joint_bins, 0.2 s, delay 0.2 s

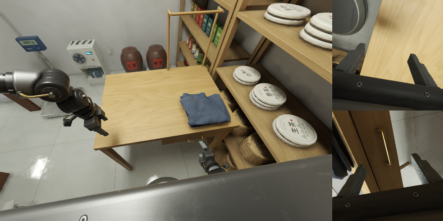R joints -28 28 -40 115 41 -25 102, 324 -256 768, 82 0 -57, -57 -1 -82, 85. L joints 102 40 -124 118 -55 -3 -96, 457 249 960, 3 -14 -99, 99 17 0, 81. Torso joints 817. Base. Head -9 54. Camera 122 -11 1503, 58 -9 -81, -15 -99 0

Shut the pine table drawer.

121 132 129 142 131 118 122 231 128 128 128 128 128 128 128 187 128 128 128 128 128 128
